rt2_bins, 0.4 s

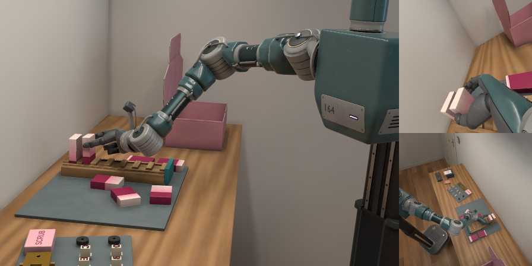R 460 -661 105, 81 -50 -31, -54 -84 -6, 52, tips 16 12 124, 23 79 126, 6 79 125, -10 43 56, -22 42 51. Base. Camera 877 854 592, -44 -85 -28, -89 45 5

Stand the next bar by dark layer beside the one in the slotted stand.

0 128 132 125 116 126 128 158 128 128 128 128 128 128 128 128 128 128 128 128 128 128 128 128 128 128
